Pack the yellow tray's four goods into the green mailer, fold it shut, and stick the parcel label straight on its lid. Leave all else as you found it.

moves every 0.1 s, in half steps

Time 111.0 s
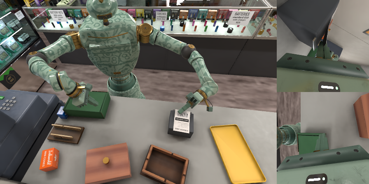C551 R436652352542591508510504401000e362612397 L544666344419523447493405469000e572645444

L498510496
L500510500
L500514502
L500518502
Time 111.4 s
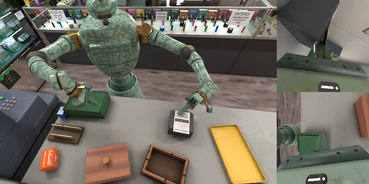C551 R436652352542591507510504401000e362612397 L544667344419521446494404471000e571646443

L500522504
L500526504504500498500
hold
L500528504
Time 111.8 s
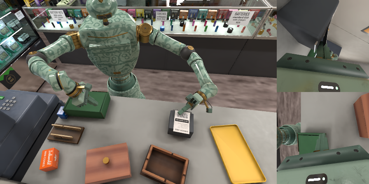C551 R436652352542591507510504401000e362612397 L544667344418519446496404473000e571647443

hold
hold
hold
R490502505 L500520504
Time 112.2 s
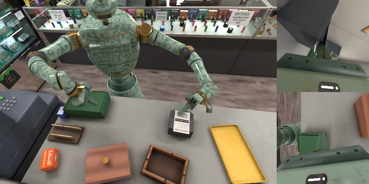C551 R436652352542591508510504401000e362612397 L544667344418519445496404473000e571647443

R471504514500502500510 L500512504510500495500
R442508526500506502509 L500494504511500493500
R419512539500508502515 L498474504510500495500
R409512546500510502500 L498452502510502497500
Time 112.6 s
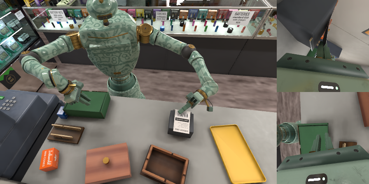C551 R422654359541591505505503400015e349613402 L544663344419524447494406468000e572645444

R403514547502510502506 L498448502508502497500
R401516547502510502500 L498448500508500497500
R401518547502510504507 L496448500508500499500
R400518549502508504500 L484452505510500499500
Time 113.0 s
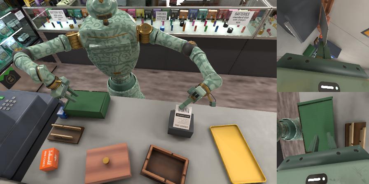C551 R400658369540592502497503400028e329617415 L543652344419529449492408461000e573639443

R403516547502508502506 L465458510516500497500
R405516546502510502500 L443466516522498496500
R411514542502510504500 L424474523526498494500
R434510534 L418478526528500494500
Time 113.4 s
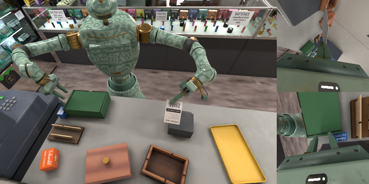C551 R381662378538592500490504401034e316621432 L529645348421541454489417446000e574633445

R458506521500504502500 L424482525528500494500
R479504509 L443488518520498495500
R494500504502500500503 L465492512512498499500
L483496507506500500500
